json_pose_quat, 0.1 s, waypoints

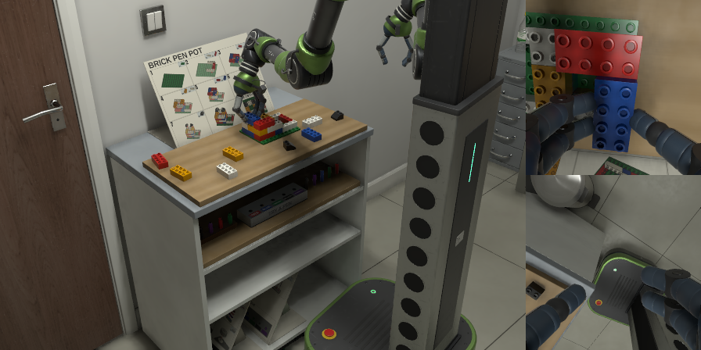R 287 -396 204, 0 0 -100, -87 -50 0, 46, tips 0 -32 145, 12 31 147, -12 31 147. L 548 45 91, -2 -7 -100, 18 98 -8, 25, tips 0 21 144, 12 -21 146, -12 -21 147. Base. Camera -683 1331 930, 58 -63 -51, -75 -66 -3
{"right": {"position": [0.287, -0.396, 0.204], "rotation": [0.000, 0.866, -0.500, -0.002], "gripper": 0.046, "thumb": [0.000, -0.032, 0.145], "index": [0.012, 0.031, 0.147], "middle": [-0.012, 0.031, 0.147]}, "left": {"position": [0.548, 0.045, 0.091], "rotation": [0.006, -0.091, -0.995, 0.038], "gripper": 0.025, "thumb": [0.000, 0.021, 0.144], "index": [0.012, -0.021, 0.146], "middle": [-0.012, -0.021, 0.147]}, "base": [0.000, 0.000, 0.000]}

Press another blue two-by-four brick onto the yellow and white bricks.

{"right": {"position": [0.286, -0.396, 0.205], "rotation": [-0.002, 0.866, -0.500, -0.004], "index": [0.012, 0.032, 0.146], "middle": [-0.012, 0.032, 0.146]}, "left": {"position": [0.548, 0.044, 0.088], "gripper": 0.011, "thumb": [0.000, -0.009, 0.129], "index": [0.012, 0.006, 0.134], "middle": [-0.012, 0.006, 0.135]}}
